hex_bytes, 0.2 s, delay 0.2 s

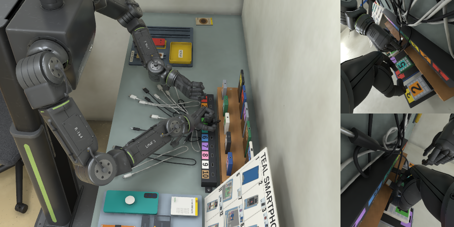R 170 1049 994, 94 34 -6, 7 -3 100, 4, tips 15 27 90, 16 50 92, 6 38 53, -9 36 48, -18 35 43. L 136 1004 1118, 98 14 13, -13 0 99, 13, tips 14 -22 90, 14 -57 92, 5 -37 62, -8 -34 55, -18 -33 50. Base. Camera 1109, 0 71 71, 100 0 0

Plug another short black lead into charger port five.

8147FC80D800800800FFF800800800800800800800800800800800800800800800800800800800800800D57800800800800800800800800800800800800800800800800800800
